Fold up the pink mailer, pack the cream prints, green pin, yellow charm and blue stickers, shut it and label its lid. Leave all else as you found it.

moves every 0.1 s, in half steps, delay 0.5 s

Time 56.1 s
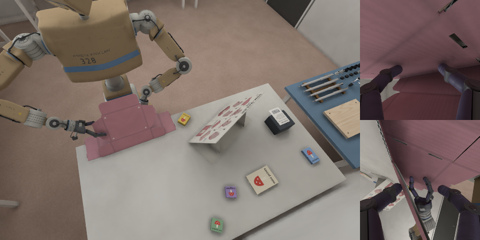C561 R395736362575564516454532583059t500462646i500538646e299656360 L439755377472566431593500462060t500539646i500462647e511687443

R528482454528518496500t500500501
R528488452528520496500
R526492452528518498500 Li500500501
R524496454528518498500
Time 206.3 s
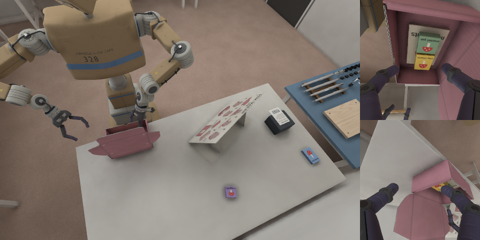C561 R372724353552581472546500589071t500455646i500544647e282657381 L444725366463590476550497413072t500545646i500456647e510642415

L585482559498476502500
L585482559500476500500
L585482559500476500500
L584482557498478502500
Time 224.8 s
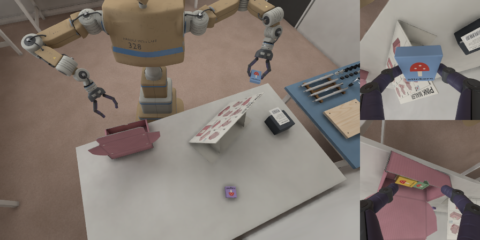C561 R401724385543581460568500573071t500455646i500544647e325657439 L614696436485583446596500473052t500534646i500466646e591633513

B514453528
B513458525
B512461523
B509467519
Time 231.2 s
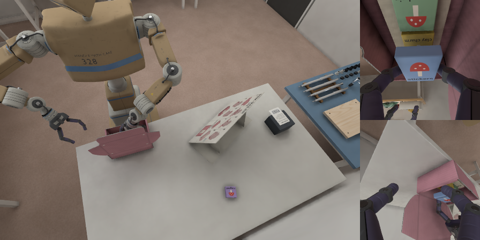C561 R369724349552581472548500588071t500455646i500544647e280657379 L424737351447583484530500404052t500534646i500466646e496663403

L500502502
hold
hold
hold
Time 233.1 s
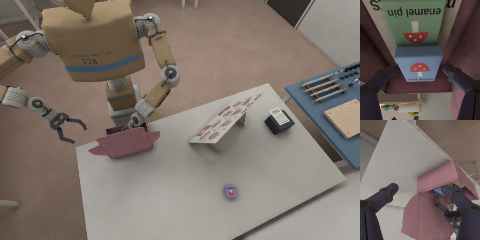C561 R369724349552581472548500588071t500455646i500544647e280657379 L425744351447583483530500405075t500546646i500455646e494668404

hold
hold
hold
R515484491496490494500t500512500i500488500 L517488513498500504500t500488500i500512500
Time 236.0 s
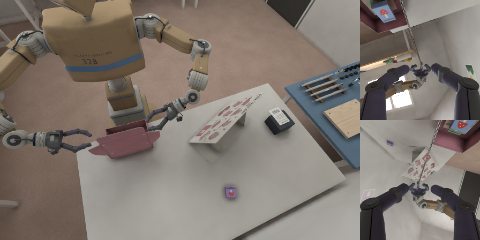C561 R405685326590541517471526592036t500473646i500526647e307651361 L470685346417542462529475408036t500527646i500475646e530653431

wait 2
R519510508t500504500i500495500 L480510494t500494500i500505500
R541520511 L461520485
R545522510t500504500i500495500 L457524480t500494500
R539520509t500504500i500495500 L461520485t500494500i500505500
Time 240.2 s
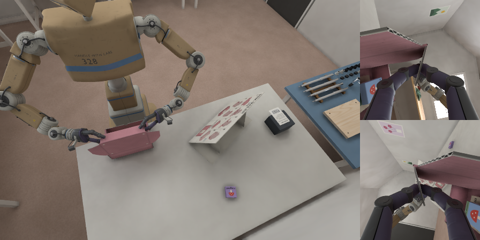C561 R412705337599492488506598482000t500493645i500508646e300683375 L457705351426492433495402518000t500507646i500493645e527682447

hold
hold
L500502502500500500500
hold
hold
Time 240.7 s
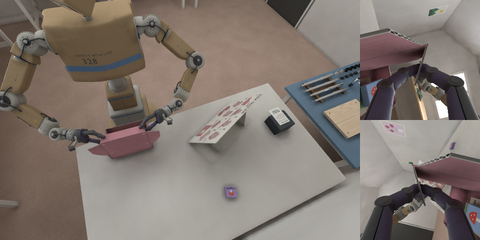C561 R412705337599491488506598481000t500493645i500508646e301684375 L457705351426491433494402520000t500507646i500492645e526683447

hold
hold
Rt500505498i500494497 Lt500493497i500506498
Rt500501500i500499500 Lt500501500i500501500
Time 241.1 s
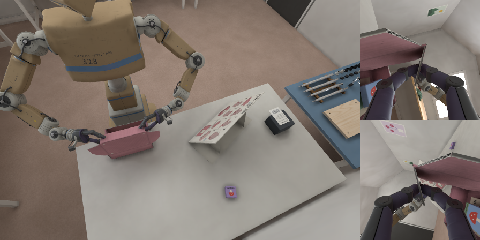C561 R412705337599491488506598481000t500493645i500507646e301684375 L457705352426491433494402520000t500506646i500492646e526683447

Rt500498500i500502500 Lt500502500i500498500
Rt500496499i500505500 Lt500504500i500496500
Rt500490499i500512500 Lt500511499i500488500
Rt500483499i500516501 Lt500520499i500484501
Rt500484499i500514501 Lt500519498
Rt500488499 Lt500515498
L498500502t500502500
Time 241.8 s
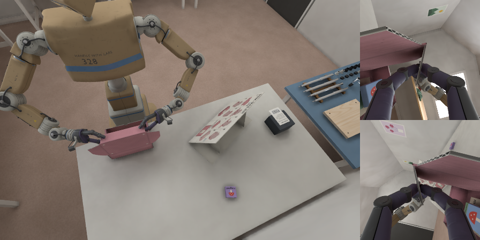C561 R412706337599491487506598481002t500489646i500508646e301684375 L457705352426491433494402520003t500510647i500491646e526683447

Rt500499500 Lt500496501
Rt500503500 Lt500494501
Rt500505500 Lt500494501
Rt500506500 Lt500495500
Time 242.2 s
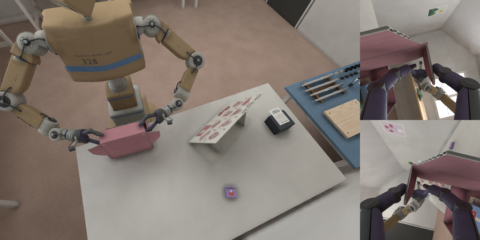C561 R412706337599492488506598482037t500469646i500523647e301684375 L457705352426491433494402520038t500530645i500476647e526683447

Rt500506500 Lt500495500
Rt500506500 Lt500496499
Rt500505500
R500498502508500503500t500505500 L500498502510500503500
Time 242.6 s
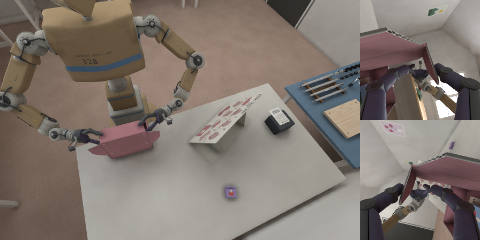C561 R412706337599492488506598482042t500467645i500526647e301684375 L457705352426491433494402520039t500530646i500474647e526683447

R500490504521500508500 L502494504524500506500
R498482506529500510500 L504490506531498509500
R494478505533500511500 L503484508535500511500
R486476505533500511500 L509480513535500511500
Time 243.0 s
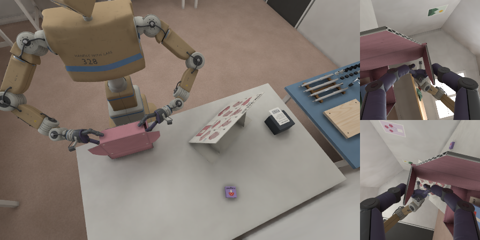C561 R412706337599492488506598482037t500471646i500526647e301684375 L457705352426491433494402520035t500526646i500474647e526683447

R477476506531500511500t500499500 L514480519531500511500t500500499
R465476507531498511500t500498500 L526476526529500510500t500500499
R449476506529498510500 L537474535529502510500t500501500
R450482498527502510500 L540482529529498508500t500502501
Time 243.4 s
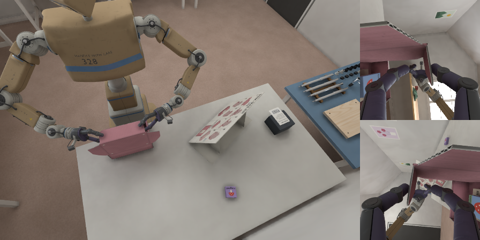C561 R412703337599499487501600499034t500475646i500526647e298681375 L458703352427500432499400501034t500525646i500474647e529680448

R469496489527508514500 L531496509530494504500
R484506481529510516500 L525506492532490503500
R490510477529510516500 L523510488532488503500
R488512477529512518500 L523510490534488503500
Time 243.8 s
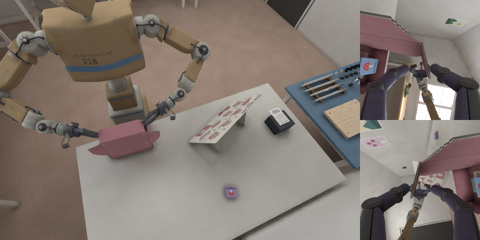C561 R405698338599510488493597523035t500474646i500526647e291673375 L462698356427510433507403477034t500525645i500474647e533673453

R488510479529512518500 L523508490534488503500
R488510479529514518500 L523508490534488503500
R488510479529514518500 L523510490534488501500
R488508479529512518500 L525508490532488501500
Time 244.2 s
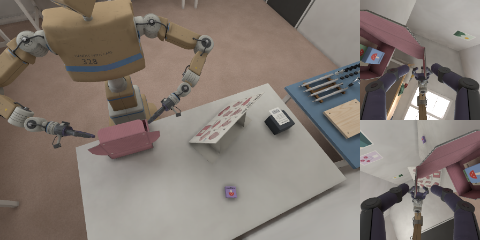C561 R399698335596523485485589544035t500474646i500526647e286667377 L469698357430523432513411456036t500527646i500474647e537666457

R488508479529512518500 L523508490532488503500
R488510481529512518500 L521508490534488503500
R487510483529512518500 L521510490534488503500
R489510485529512518500 L519512493534488501500
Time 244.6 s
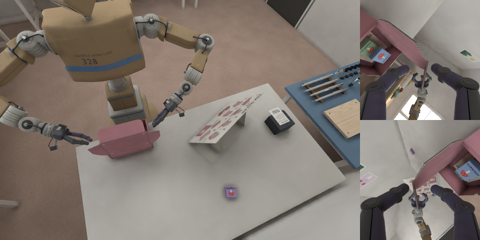C561 R396701330591539483480574564035t500474646i500526647e287663375 L475700355435539434520426436036t500527646i500474647e537662455

R493512487527512518500 L514512495534488501500
R495514490529514518500 L510514495534488501500
R496516494529512518500 L506516496534488503500
R500518498529512518500e542476475 L500518500534488503500
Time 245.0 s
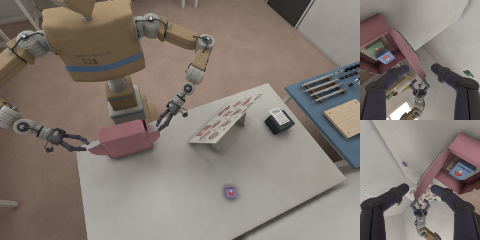C561 R393703325583554485479555581035t500474646i500526647e290659371 L480702352440553440528444422036t500527646i500474647e536659449

R504520504529512518500 L494522504534490501500e479482456
R504518506521508514500 L494518505526492500500
R502508504509504507500 L496508504
hold
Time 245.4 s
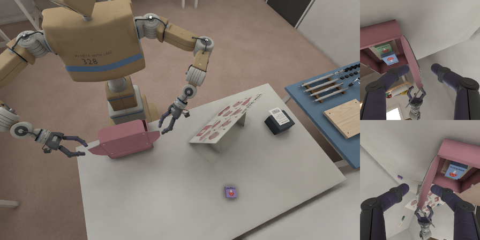C561 R391705322574566491482534592035t500474646i500526647e297655366 L483706351444566450536466413036t500527646i500474647e534656441

hold
hold
R514520505498500500500t500505500i500495500 L486518495498500500500t500495500i500505500
R527536508496500500500 L473536490496500498500
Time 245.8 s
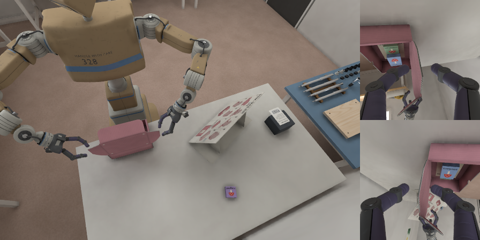C561 R392709323567575499485515598035t500474646i500526647e305651362 L483709351446575461543485411036t500527646i500474647e531653433

R532542507t500505500i500495500 L469542485t500495500i500505500
R528536502t500505500i500495500 L475536484t500495500i500506500
R518520501t500505500i500495500 L485520491t500495500i500505500
R506508502t500505500i500495500 Lt500495500i500506500
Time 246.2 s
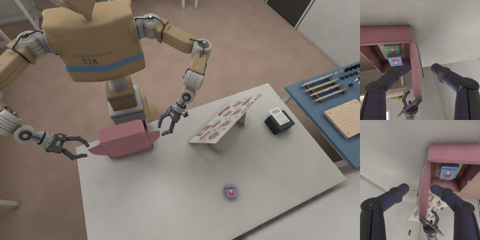C561 R392710323566575498486515598035t500474646i500526647e305651362 L482710351447575461543485411036t500527646i500474647e531653432

Rt500505500i500494500 Lt500495500i500506500
Rt500505500i500494500 Lt500495500i500506500
Rt500505500i500494500 Lt500495500i500506500
Rt500505500i500494500 L500502502t500495500i500506500
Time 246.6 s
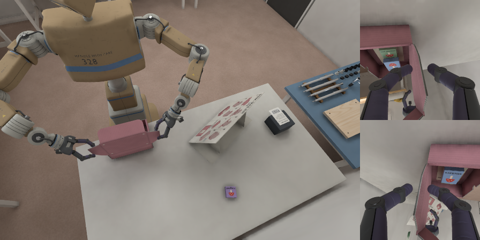C561 R398718324566575498486516598022t500481646i500520647e310655360 L477718348447575461543483411023t500520646i500481647e528657429

Rt500505500i500494500 Lt500495500i500506500
Rt500505500i500494499 L498502502500498500500t500495500i500506500
R497500508498506500500t500505500i500499499 L497502508500492500500t500497500i500501500
R497502514500512498500t500503498i500493497 L495502514500486502500t500496498i500507497
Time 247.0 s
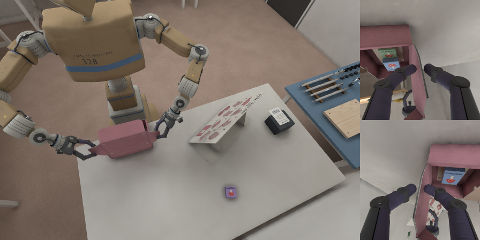C561 R399718324566575497486516598011t500486646i500514647e310656360 L476718348447575460543483411011t500514646i500487647e527658428

R497502516500514498500t500507496i500487494 L493502515500484502500t500492495i500513493
R497502516500516498500t500509494i500482491 L491502515500482502500t500489494i500518491
R497502516504518498500t500510495i500484492 L491502515502480504500i500516492
R499502516506520498500 L491502515504478506500
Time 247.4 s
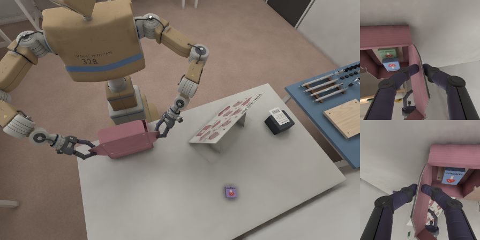C561 R399718324566575497486516598001t500491647i500509647e310656360 L476718348448575459544483412001t500509647i500492648e527658429

R501502516508522497500i500485493 L491502513505478506500
R501500518510524497500t500511495 L489500513507476507500
R503500518512526497500 L487500513507476509500
R507502519512526495500 L485502511507474511500
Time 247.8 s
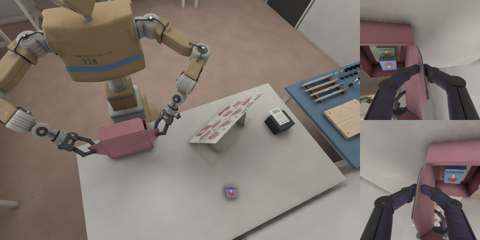C561 R398718326566574489498516599000t500492646i500507646e306658362 L475718351452574453555484418000t500508646i500494646e530660433

R509502519512526495500 L483502511507474513500
R512500519514528495500 L479500510507472513500
R514500519515530493500t500511495i500487494 L477500508507470515500
R514502521513530491500 L477502506507470515500
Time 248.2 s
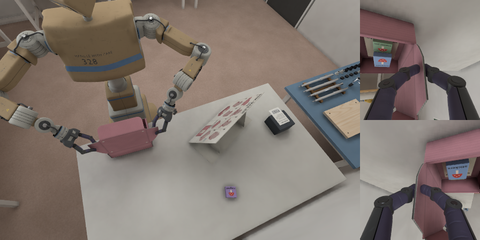C561 R398718329565574483516509598000t500492646i500507646e303660364 L474718353458575449570491429000t500509646i500494646e531661436

R514504521513530491500 L475502506505470514500i500513494
R516504519513532489500 L475504506503468516500
R517504517511532489500 L476504504501468516500
R518506520511532489500 L476504504501468516500
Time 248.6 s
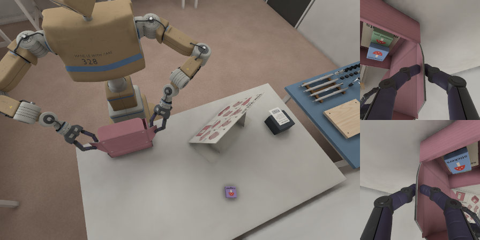C561 R398718332562574476537499593000t500491646i500506646e302662365 L471718356463574444584501445000t500509646i500495646e531663437

R519506518509534487500 L474506504499466516500e487516487
R518508520507536485500 L474508502497464516500
R519508518503536482500 L474508502493466515500
R519508516501532482500e520530506 L474508502491468515500
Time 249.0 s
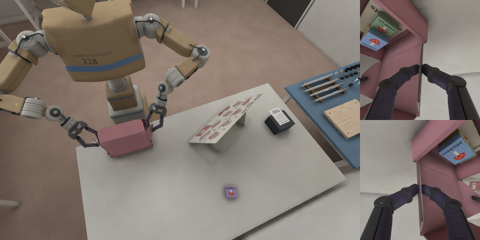C561 R401718335561572468557488581000t500492645i500506646e303665365 L468718357469572439594513467000t500509645i500494646e530666437

R517510517495524484500 L476510504487476511500
R511514519487514487500 L481512509482486503500i500516492
R503516518483506491500i500484492 L487514513480494496500
R499516518481502492500 L489516515480498494500e483570561
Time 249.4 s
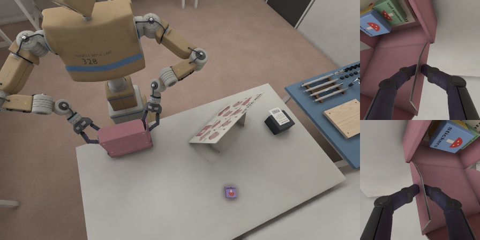C561 R404718338559568456574476563000t500493645i500507646e306669365 L463718357477568430597523492000t500508645i500494647e528669435

R497516516479502492500e488560545 L493516513478500494500e471576558
R493518511477502492500e502566548 L499518514477498492500e462570547
R491522511475500492500 L501522514475498490500
R491524509472500494500 L501524514475500490500
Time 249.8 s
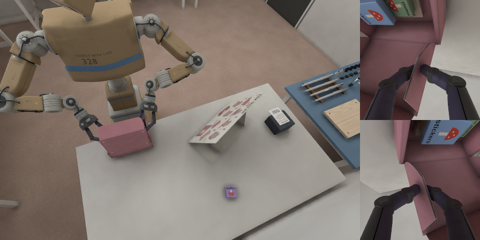C561 R407720342558559444580471552000t500493644i500508647e308677368 L459720358485559421596529504000t500507645i500493647e525678437

R493526509472500494500 L499526512475500490500
R495524510474500494500 L497524512475500490500
R495522510476500494500 L497522510477500490500
R495520510480500496500 L497520510481502490500
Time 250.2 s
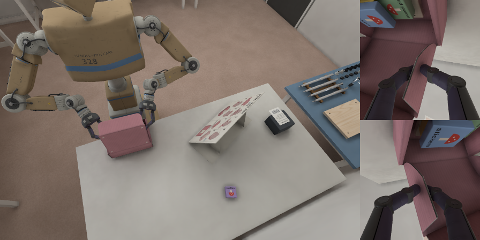C561 R406722345560548436579474555000t500494644i500508647e305688377 L458722362488548413597526501000t500507645i500493647e520692448

R497520508482500497500 L497520508483502493500
R498518506482500497500 L498518506483500493500
R500514506486498497500 L496514504489500493500t500492497i500518491
Rt500508497i500483491 L496508502
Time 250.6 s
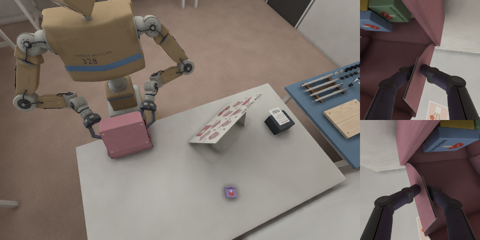C561 R405726347563533429578481560000t500494644i500508647e307697385 L458726364490533406598519496000t500507645i500493647e514700455

hold
hold
Rt500505498i500489495
Rt500501499i500497499
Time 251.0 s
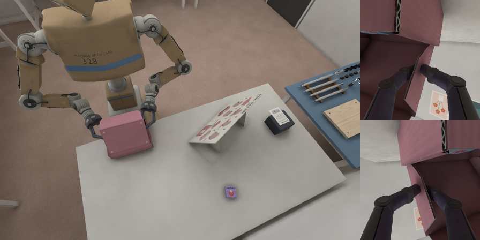C561 R404729348563523426577485562000t500494644i500508647e308702390 L458729365491523403599515494000t500507645i500493647e511703459

Rt500499500i500502500
Rt500497500i500504500
Rt500493500i500507499
Rt500478500i500519499
Rt500470500i500527500
Rt500472500
Rt500488500
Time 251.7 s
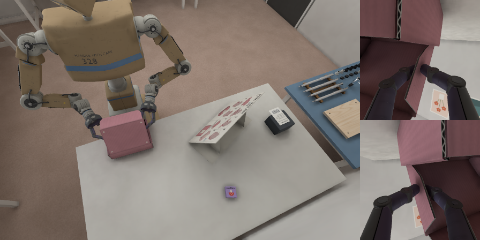C561 R404729349564521426577486563000t500492645i500509647e308702391 L458729366491521403599513494000t500508645i500493647e510704459

Rt500499501
R496500504
R485498515
R476494528
